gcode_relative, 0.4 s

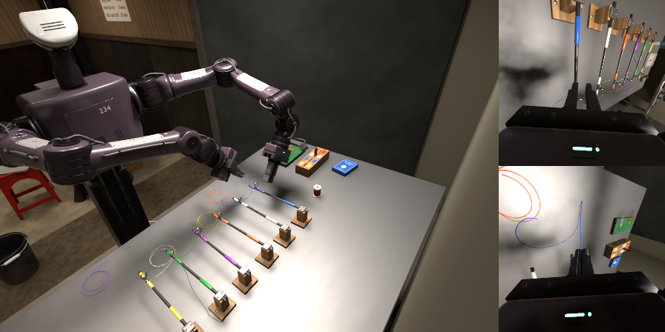R 428 309 958, 7 62 -78, -18 78 60, 1. L 536 344 959, 3 -61 -79, 1 -79 61, 14. Base. Camera 1033 -231 1545, -59 58 -57, 74 67 -9

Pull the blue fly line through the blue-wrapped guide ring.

T1 G91 G1 X15.9 Y0.6 Z-21.8 A0.1 B0.0 C-0.2 S4.9
T2 G91 G1 X-1.9 Y-3.6 Z-7.9 A-0.4 B0.9 C1.0 S14.0
